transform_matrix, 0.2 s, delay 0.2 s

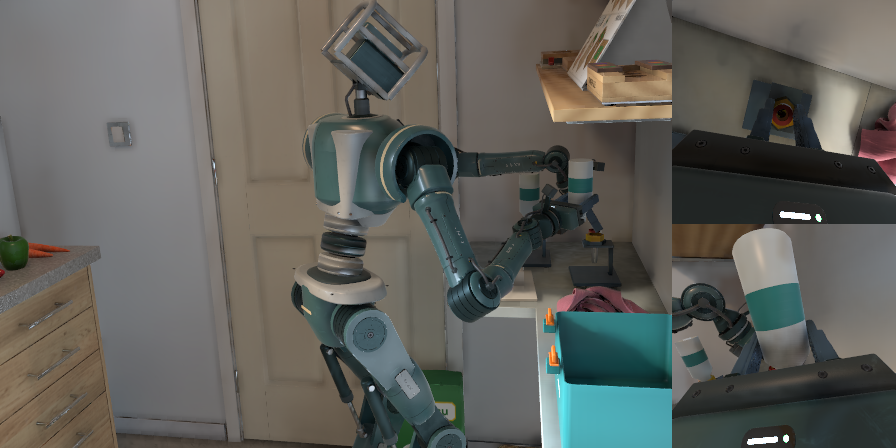R 494 -244 259, 95 18 25, 19 -98 0, 55. L 628 -153 150, 40 -28 -87, -57 -82 0, 27. Base. Camera -775 -1599 675, 40 89 -24, 90 -42 -6
right matrix: -0.247 0.188 0.950 0.494 -0.049 -0.982 0.182 -0.244 0.968 -0.002 0.252 0.259; gripper: 0.055
left matrix: 0.714 -0.572 0.404 0.628 -0.498 -0.820 -0.282 -0.153 0.492 0.000 -0.870 0.150; gripper: 0.027
base: 0.000 0.000 0.000

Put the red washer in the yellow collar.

right matrix: -0.247 0.188 0.951 0.494 -0.050 -0.982 0.182 -0.244 0.968 -0.002 0.252 0.260; gripper: 0.052
left matrix: 0.714 -0.572 0.404 0.629 -0.497 -0.820 -0.283 -0.154 0.493 0.001 -0.870 0.147; gripper: 0.042
